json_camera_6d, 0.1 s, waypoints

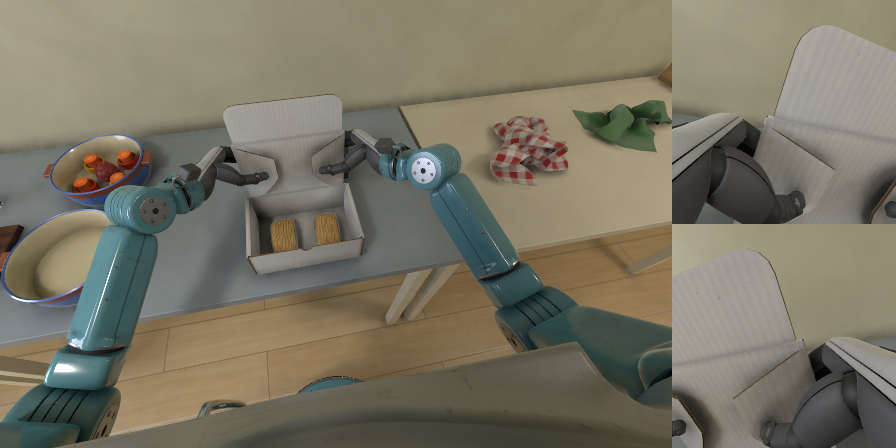R -24 -125 577, -86 31 39, -5 -83 55, 20, tips 15 29 123, 21 62 124, 4 65 125. L -149 -106 564, 82 4 58, 33 79 -52, 10, tips 15 -34 122, 21 -59 124, 4 -60 124. Base. Camera 572, 0 -55 -83
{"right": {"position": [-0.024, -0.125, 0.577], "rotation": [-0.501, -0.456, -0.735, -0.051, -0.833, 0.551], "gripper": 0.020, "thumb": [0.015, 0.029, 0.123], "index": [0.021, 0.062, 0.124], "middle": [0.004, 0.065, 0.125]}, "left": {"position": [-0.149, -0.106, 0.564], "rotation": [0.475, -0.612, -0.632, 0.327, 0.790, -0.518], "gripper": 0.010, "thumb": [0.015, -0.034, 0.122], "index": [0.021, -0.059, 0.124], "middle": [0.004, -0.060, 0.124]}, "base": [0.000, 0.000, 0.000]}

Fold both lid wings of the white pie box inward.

{"right": {"position": [-0.024, -0.125, 0.577], "rotation": [-0.499, -0.461, -0.734, -0.045, -0.832, 0.553], "gripper": 0.016, "thumb": [0.016, 0.032, 0.123], "index": [0.021, 0.060, 0.124], "middle": [0.004, 0.064, 0.125]}, "left": {"position": [-0.148, -0.106, 0.563], "rotation": [0.478, -0.608, -0.635, 0.317, 0.793, -0.520], "gripper": 0.000, "thumb": [0.016, -0.040, 0.121], "index": [0.021, -0.054, 0.123], "middle": [0.004, -0.058, 0.123]}, "base": [0.000, 0.000, 0.000]}
